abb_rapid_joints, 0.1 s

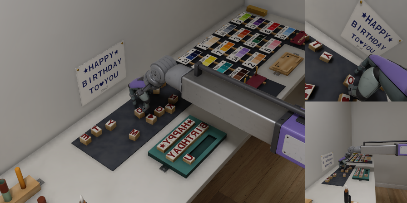R joints -3 88 275 -3 -51 5, 915 60 851, 0 0 -100, 100 -1 0, 18, tips 15 22 122, 15 73 123, 6 36 87, -9 32 78, -19 32 70. Torso joints 584. Base. Camera 84 722 1743, 58 -51 -64, -67 -74 -2
MoveAbsJ [-3.4,87.7,274.9,-3.0,-50.9,5.4], vmax, fine, tool0;
g_MoveTo 17.6;
Set_thumb [14.8,22.3,121.6];
Set_index [15.4,73.5,123.0];
Set_middle [6.3,36.3,86.6];
Set_ring [-8.8,31.5,78.2];
Set_little [-18.6,32.0,70.4];
Set_torso [583.7];
Set_base [0.0,0.0,0.0];

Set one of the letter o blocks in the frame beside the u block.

MoveAbsJ [-3.5,87.6,274.8,-3.3,-50.8,5.7], vmax, fine, tool0;
Set_thumb [15.5,21.5,121.6];
Set_index [15.2,72.7,123.0];
Set_middle [6.2,36.5,86.0];
Set_ring [-8.4,31.2,77.6];
Set_little [-18.1,32.8,69.9];
